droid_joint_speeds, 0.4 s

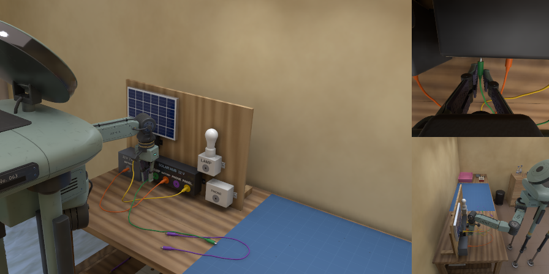R joints -65 96 85 89 -94 -90 -26, 775 188 58, 9 0 -100, 3 -100 0, 11. Torso joints 590. Base. Camera -329 -792 809, 79 50 -36, 56 -83 6

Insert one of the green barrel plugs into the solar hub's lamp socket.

[0.10, -0.01, 0.00, -0.16, 0.02, -0.01, 0.05, 1.00, 0.000, 0.000, 0.000, 0.000]
